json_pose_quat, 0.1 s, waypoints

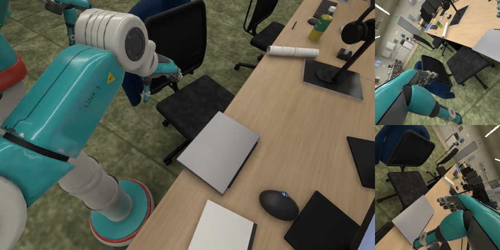R 205 -220 1142, 0 0 -100, 100 0 0, 63, tips 10 -8 81, 14 69 82, 3 70 83, -8 70 80, -19 69 68. L 205 -37 1185, 0 0 -100, -100 0 0, 63, tips 10 8 81, 14 -69 82, 3 -70 83, -8 -70 80, -19 -69 68. Camera -1 -406 1414, 49 27 -83, 55 -83 6
{"right": {"position": [0.205, -0.220, 1.142], "rotation": [0.000, -0.707, -0.708, 0.000], "gripper": 0.063, "thumb": [0.010, -0.008, 0.081], "index": [0.014, 0.069, 0.082], "middle": [0.003, 0.070, 0.083], "ring": [-0.008, 0.070, 0.080], "little": [-0.019, 0.069, 0.068]}, "left": {"position": [0.205, -0.037, 1.185], "rotation": [0.000, -0.707, 0.707, 0.001], "gripper": 0.063, "thumb": [0.010, 0.008, 0.081], "index": [0.014, -0.069, 0.082], "middle": [0.003, -0.070, 0.083], "ring": [-0.008, -0.070, 0.080], "little": [-0.019, -0.069, 0.068]}}

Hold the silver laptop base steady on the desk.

{"right": {"thumb": [0.024, 0.002, 0.082], "index": [0.014, 0.073, 0.080], "middle": [0.003, 0.073, 0.082], "ring": [-0.008, 0.072, 0.080]}}
